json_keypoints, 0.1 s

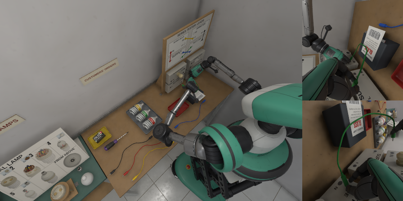R 689 -87 96, 63 12 -76, -47 85 -26, 0, tips 16 36 125, 17 58 126, 6 45 63, -10 43 56, -22 42 51. L 541 62 172, 60 27 -76, -27 96 13, 1, tips 15 -35 124, 16 -57 125, 7 -45 62, -10 -43 56, -22 -42 51. Base. Camera -44 505 1053, 53 -15 -84, -34 -94 -4
{"right": {"points": [613.2, -101.6, 187.6, 694.1, -95.9, 98.6, 684.6, -78.8, 93.4], "thumb": [16.3, 36.3, 125.0], "index": [16.9, 58.3, 126.5], "middle": [6.5, 44.8, 62.6], "ring": [-10.1, 43.2, 55.9], "little": [-22.3, 41.6, 50.8]}, "left": {"points": [468.7, 29.6, 262.2, 537.7, 71.7, 172.9, 543.4, 51.3, 170.2], "thumb": [15.2, -34.6, 124.2], "index": [16.1, -57.1, 125.5], "middle": [6.6, -44.7, 62.5], "ring": [-10.1, -43.1, 55.6], "little": [-22.1, -42.1, 50.5]}, "base": [0.0, 0.0, 0.000]}

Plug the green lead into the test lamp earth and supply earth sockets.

{"right": {"points": [613.5, -101.5, 187.2, 695.4, -97.8, 98.7, 683.7, -76.6, 92.3], "thumb": [16.3, 32.3, 123.9], "index": [16.9, 62.3, 125.5], "middle": [6.5, 44.8, 64.6], "ring": [-10.1, 42.2, 57.9], "little": [-22.3, 41.6, 51.8]}, "left": {"points": [468.9, 29.8, 262.1, 538.1, 71.2, 172.7, 543.4, 52.1, 170.1], "thumb": [16.0, -47.6, 120.2], "index": [18.1, -45.1, 121.4], "middle": [6.6, -44.7, 62.3], "ring": [-10.2, -43.3, 55.5], "little": [-21.8, -42.1, 50.4]}, "base": [-0.1, 0.1, -0.001]}
